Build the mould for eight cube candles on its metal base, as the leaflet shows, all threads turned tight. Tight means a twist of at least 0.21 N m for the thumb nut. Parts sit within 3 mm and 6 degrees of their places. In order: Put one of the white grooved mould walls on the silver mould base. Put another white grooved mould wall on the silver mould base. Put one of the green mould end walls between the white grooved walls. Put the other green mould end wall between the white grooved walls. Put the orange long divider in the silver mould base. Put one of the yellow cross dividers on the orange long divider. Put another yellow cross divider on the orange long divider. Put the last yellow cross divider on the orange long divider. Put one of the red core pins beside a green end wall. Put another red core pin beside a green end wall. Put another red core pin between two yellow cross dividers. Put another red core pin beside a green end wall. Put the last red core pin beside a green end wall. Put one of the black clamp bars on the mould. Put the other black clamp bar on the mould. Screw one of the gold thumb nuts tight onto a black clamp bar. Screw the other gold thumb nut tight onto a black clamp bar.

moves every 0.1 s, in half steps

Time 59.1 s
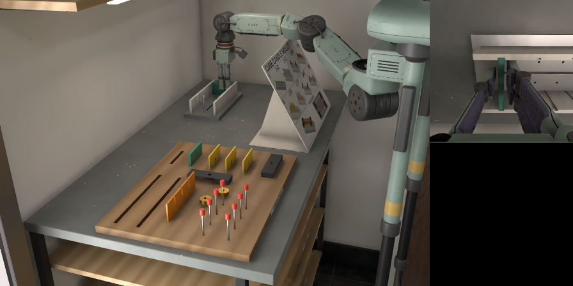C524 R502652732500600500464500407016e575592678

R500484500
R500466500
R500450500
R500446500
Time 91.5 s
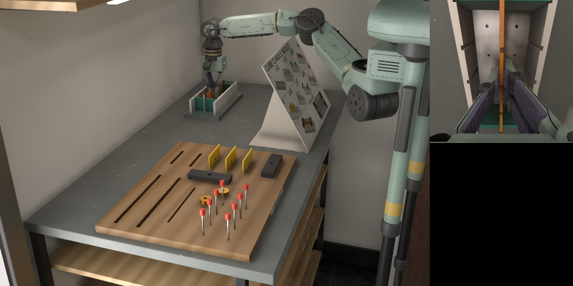C524 R491654712499600500407499536004e573585673

R500508500e500510500
R500508500e500510500
R500508500e500508500
R500508500e500508500
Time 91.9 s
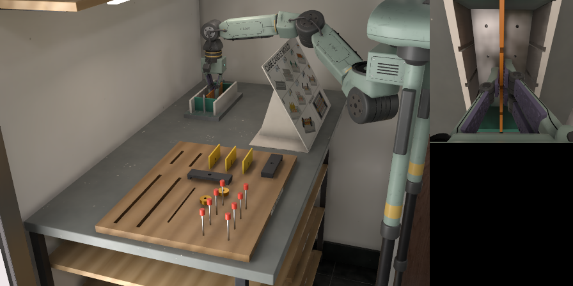C524 R491655712499600500407499536004e573588673

R500508500e500508500
R500506500e500506500
Re500504500
R500502500
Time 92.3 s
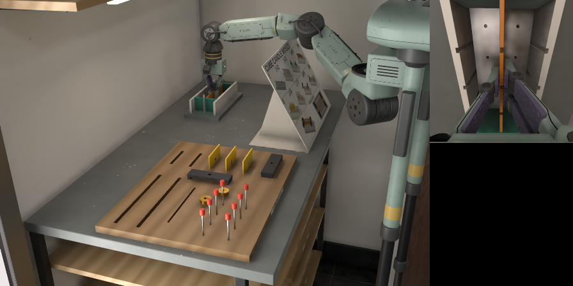C524 R491657712499600500407499536004e573589673

hold
hold
R500502500500500500510
hold
hold
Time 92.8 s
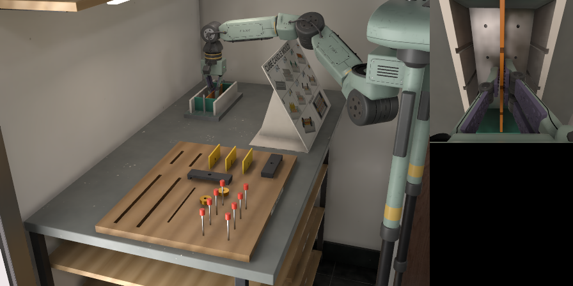C524 R491657712500600501407499536008e573589673

hold
hold
R500500500500500500492
R500500500500500500505
